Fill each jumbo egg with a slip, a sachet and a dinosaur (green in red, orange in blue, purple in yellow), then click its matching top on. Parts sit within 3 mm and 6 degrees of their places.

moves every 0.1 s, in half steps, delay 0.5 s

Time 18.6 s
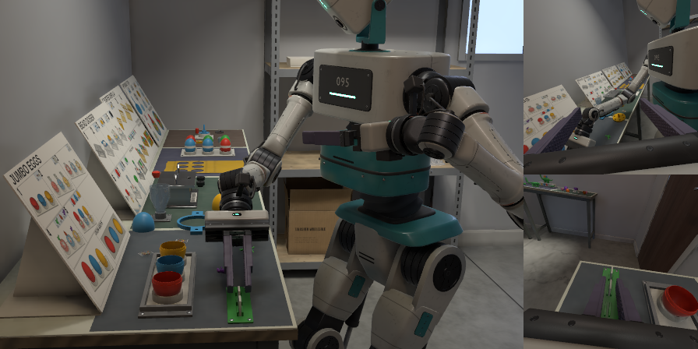C514 R493625516507553416400500491016e502597646 L538556547445515582583500556128e630585525

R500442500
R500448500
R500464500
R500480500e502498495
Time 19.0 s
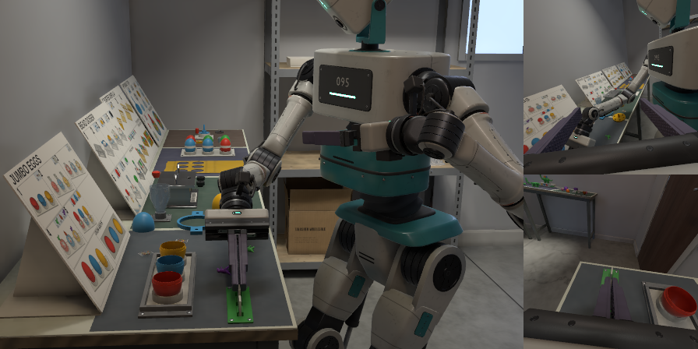C514 R493623516507553416400500491003e502597646 L538556547445515582583500556128e630585525

hold
hold
hold
R475498513502504495500
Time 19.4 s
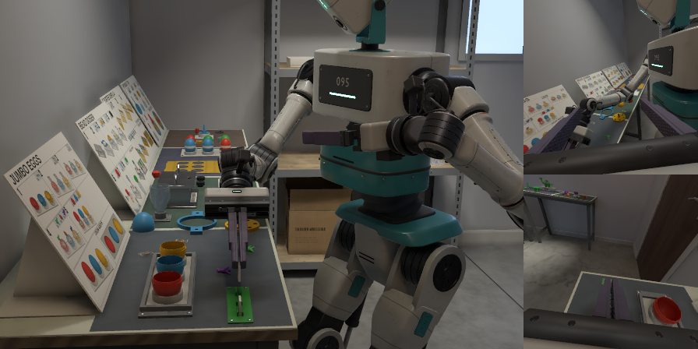C514 R493612516507553416400500491003e499594645 L538556547445515582583500556128e630585525

R448496531503510487500
R424494545503512480500
R412494552506514477500
R406492554506516477500
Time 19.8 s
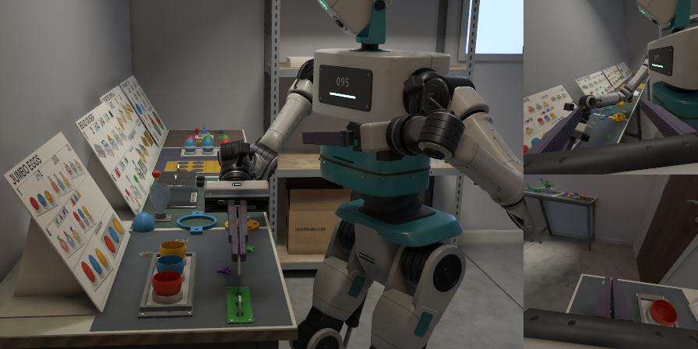C514 R493609516507553416400500491003e500594644 L538556547445515582583500556128e630585525

R408494553506516477500
R415504550505514479500
R430518542504512482500e486496516
R456534524504508489500
